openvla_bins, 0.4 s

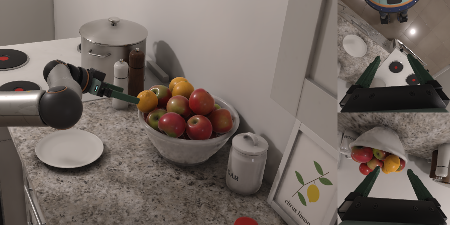R -119 -49 1485, 73 22 64, -56 -34 75, 80. L -594 -247 1446, -7 86 51, -94 -22 25, 80. Camera 920, 7 -86 -51

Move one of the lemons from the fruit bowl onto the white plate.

150 132 140 113 136 152 255 128 128 128 128 128 128 255
